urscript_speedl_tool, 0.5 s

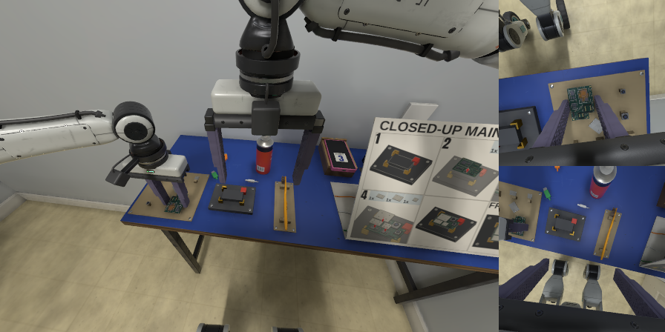R 20 247 221, 0 100 0, 100 0 -4, 128. L -214 430 286, 0 100 0, -99 0 13, 50. Base. Head 2 45. Camera 1252, 0 71 71, 100 0 0

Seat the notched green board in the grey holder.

speedl(in_tool([0.000, 0.000, 0.000, 0.00, 0.00, 0.00]), a=5) # right
rq_move(0) # right
speedl(in_tool([-0.002, -0.005, -0.043, 0.00, 0.00, 0.03]), a=5) # left
rq_move(172) # left
set_base([0.000, 0.000, 0.000])
set_head([0.00, 0.00])
